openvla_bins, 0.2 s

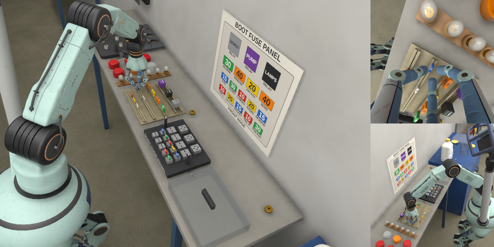R -222 -191 1367, -6 72 69, 90 -26 35, 20, tips 0 -18 146, 16 9 146, -16 9 146. Base. Camera 1753, 7 -72 -69

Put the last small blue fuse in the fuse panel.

128 130 129 128 128 128 37 128 128 128 128 128 128 128 128 128 128 128 128
